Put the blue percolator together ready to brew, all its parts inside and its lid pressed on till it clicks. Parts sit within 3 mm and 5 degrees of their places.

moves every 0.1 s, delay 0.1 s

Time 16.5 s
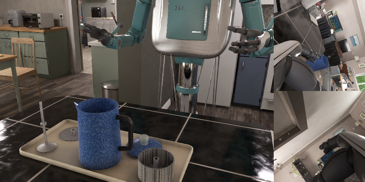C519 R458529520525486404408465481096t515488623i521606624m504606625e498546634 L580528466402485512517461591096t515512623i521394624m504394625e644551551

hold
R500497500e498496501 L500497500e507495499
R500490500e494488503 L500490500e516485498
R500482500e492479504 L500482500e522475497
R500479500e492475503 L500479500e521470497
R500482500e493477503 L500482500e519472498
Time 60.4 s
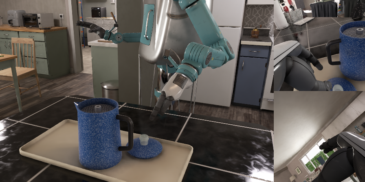C519 R420535630437486423431464563096t515488623i521606624m504606625e534549672 L513579418448585509523503597018t515476625i516430625m506457574e581548498

L502528502504494509500
L499521502503495507500
L498513501502497504500
hold
L500502500
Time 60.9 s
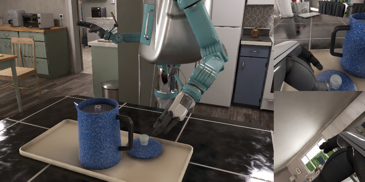C519 R420535630437486424431465563096t515488623i521606624m504606625e534549672 L514591418436576509513500599018t515476625i516430625m506457574e578551504

hold
hold
L496504501t500503500i499497500
L492509502t500504500i499496500
L488514502
L487515502i500498500
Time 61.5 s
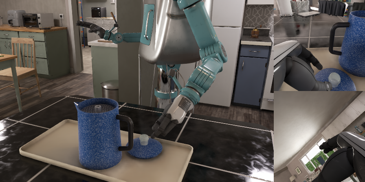C519 R420535630437486424431464563096t515488623i521606624m504606625e534549672 L512593419436576509513500599021t515478625i515428625m506457575e577552504

L488514502
L490512502
L492509501
L494507501
hold
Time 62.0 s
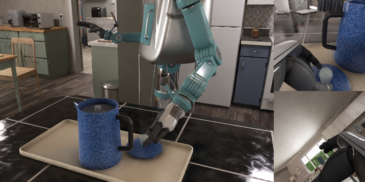C519 R420535630437486424431464563096t515488623i521606624m504606625e534549672 L506600420436576509513500599023t515480624i515426625m506457575e572554504

hold
hold
L500500500t500496500i500502500
Lt500494500i500504500
L500501500i500504500
Lt500495500i500504500
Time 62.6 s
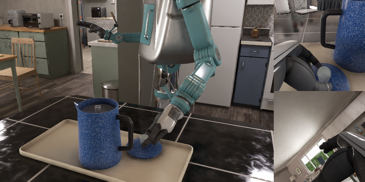C519 R420535630437486424431465563096t515488623i521606624m504606625e534549672 L506601420436576509513500599020t515477625i515428625m506457575e571554504

Lt500496500i500504500
Lt500496500i500504500
Lt500498500i500504500
Lt500501500i500504500
Li500504500
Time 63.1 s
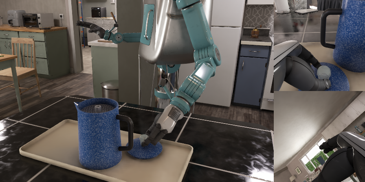C519 R420535630437486424431464563096t515488623i521606624m504606625e534549672 L506601420436576509513500599011t515471625i515434625m506457575e571554504

Lt500496499i500503499
Lt501491498i501506498m500500497
hold
L500498500m500500497
L500490500i501506498m500500497
L501480500i501507498m500500497
L501468500500499500500t501493498m500500497
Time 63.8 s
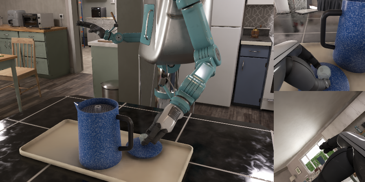C519 R420535630437486424431464563096t515488623i521606624m504606625e534549672 L506600420436576509513500599009t515470624i516435625m506457571e572554504

L500459500500498500500t501492498i501508498m500500497
L499450500500496500500t501490498i501509498m500500497
L499446500500495500500t501489497i501511497m500500497
L499443500500495501500t501487496i501512496m500500497
L497443500500495501500t501486496i502514496
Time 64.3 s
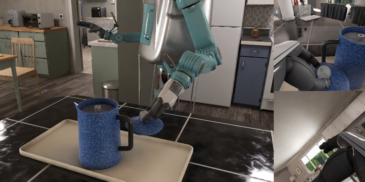C519 R420535630437486424431464563096t515488623i521606624m504606625e534549672 L506578420436576505508500600009t515470624i515436625m507457566e573554505

L490446498500494500500m500499498
L481452495500493500500
L470465492500493500500m500499499
L461480490500494500500
L457494488500494500500
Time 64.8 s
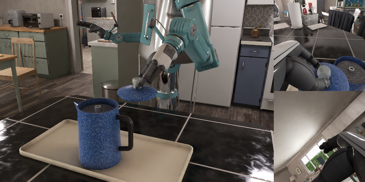C519 R420535630437486424431464563096t515488623i521606624m504606625e534549672 L498553418435576498496500600009t515469624i515436625m507455563e566554495

L456503488500495500500
L460507489500496500500
L465508490499496500500
L474507493
L483505496500498500500
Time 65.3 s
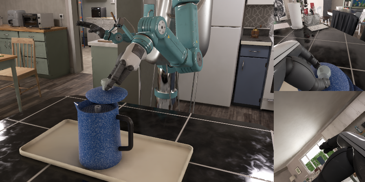C519 R420535630437486424431465563096t515488623i521606624m504606625e534549671 L478553411436576492487500599009t515469624i515436625m507455563e547554488

L492502498
hold
L500500500
hold
hold
L501505500499500501500
